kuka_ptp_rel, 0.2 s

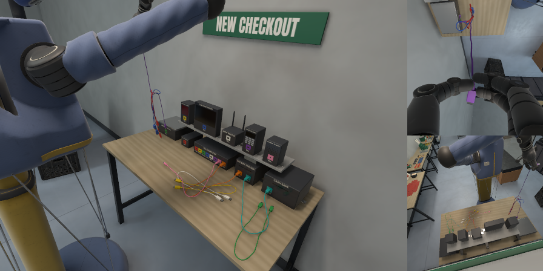R joints 117 26 -78 113 -67 22 20, 629 154 698, 13 54 -83, -99 16 -5, 0, tips 0 -14 158, 15 4 160, -15 12 160. Torso joints 830. Base. Camera -145 -1050 787, 68 58 -45, 67 -74 6

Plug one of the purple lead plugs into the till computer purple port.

PTP_REL {A1 -0.14, A2 -0.21, A3 1.25, A4 -1.06, A5 -1.04, A6 0.95, A7 7.84}
